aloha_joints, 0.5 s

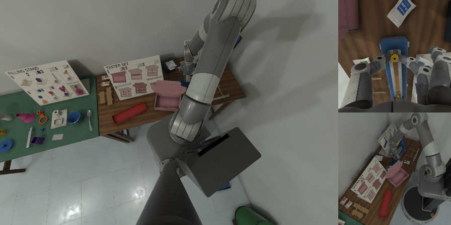R joints 56 46 21 109 -39 36 -1, 463 -320 104, 0 0 -100, 92 -39 0, 20, tips 0 -23 175, 30 95 176, 0 20 177, -30 98 175. Torso joints 888. Camera -11 128 911, 31 -19 -93, -51 -86 0
[0.973, 0.795, 0.370, 1.894, -0.685, 0.636, -0.013, 0.13, 0.000, -0.023, 0.175, 0.030, 0.095, 0.176, 0.000, 0.020, 0.177, -0.030, 0.098, 0.175, 0.888]

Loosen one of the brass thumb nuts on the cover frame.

[1.142, 0.861, 0.581, 1.897, -0.973, 0.731, -0.942, 0.03, 0.000, -0.015, 0.172, 0.030, 0.094, 0.177, 0.000, 0.005, 0.171, -0.030, 0.094, 0.177, 0.890]
